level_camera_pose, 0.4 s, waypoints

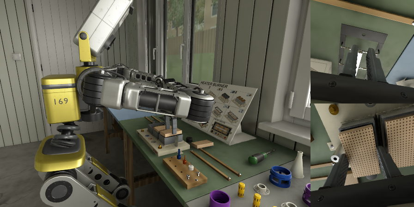R 72 318 795, 6 100 -4, -42 6 91, 51. L 58 334 1191, 14 99 6, -42 1 91, 17. Base. Camera 398, 0 23 97, 100 1 0
R518580449506600496458506591051 L514583548514599506458501591017 B500500500

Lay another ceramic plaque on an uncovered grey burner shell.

R518581449504600498458503591046
